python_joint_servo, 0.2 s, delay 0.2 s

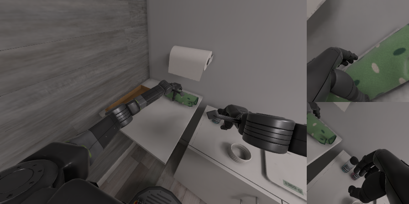R joints 106 47 -101 134 -136 86 -84, 447 -146 1023, 25 -2 -97, 97 -7 25, 30, tips 15 24 124, 21 69 125, 4 69 125, -13 70 122, -27 72 109. L joints 64 15 -53 54 34 -40 20, 739 100 892, 33 -10 -94, -91 26 -34, 96, tips 15 11 123, 21 -105 125, 4 -104 125, -12 -105 121, -28 -103 103. Torso joints 291. Base. Head 22 40. Camera 93 31 1388, 68 28 -68, 37 -93 -2
right.servo_j([1.848, 0.813, -1.765, 2.344, -2.376, 1.500, -1.469])
right.gripper.move(0.030)
right.move_thumb(0.015, 0.024, 0.124)
right.move_index(0.021, 0.069, 0.125)
right.move_middle(0.004, 0.069, 0.125)
right.move_ring(-0.013, 0.070, 0.122)
right.move_little(-0.027, 0.072, 0.109)
left.servo_j([1.119, 0.260, -0.929, 0.947, 0.601, -0.691, 0.356])
left.gripper.move(0.096)
left.move_thumb(0.015, 0.011, 0.123)
left.move_index(0.021, -0.105, 0.125)
left.move_middle(0.004, -0.104, 0.125)
left.move_ring(-0.012, -0.105, 0.121)
left.move_little(-0.028, -0.103, 0.103)
torso.move(0.291)
base.move(0.000, 0.000, 0.000)
head.move(0.380, 0.703)

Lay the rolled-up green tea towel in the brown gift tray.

right.move_index(0.021, 0.070, 0.125)
right.move_ring(-0.012, 0.070, 0.122)
right.move_little(-0.028, 0.071, 0.109)
left.servo_j([1.116, 0.254, -0.929, 0.929, 0.598, -0.674, 0.351])
head.move(0.377, 0.703)
